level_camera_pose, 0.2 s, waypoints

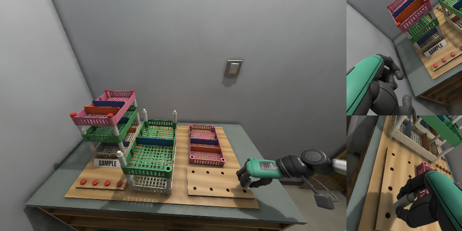R 294 478 229, -7 100 4, -93 -8 36, 10, tips 15 35 124, 24 60 125, 6 59 124, -10 40 60, -21 40 54. L -465 200 79, 0 100 0, -5 0 -100, 19, tips 17 -23 107, 17 -71 107, 7 -44 74, -10 -40 66, -21 -39 60. Base. Camera 1442, 0 56 83, 100 0 0
R574620307493600504407492536010t500500500i500500500m500500500r500500500l500500500 L384550270500600500495500400019t500500500i500500500m500500500r500500500l500500500 B500500500

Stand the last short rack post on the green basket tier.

R556602307492600502403492524000t502521492i498488496m500491496r500501497l500500498 Lm500500501 B500501500
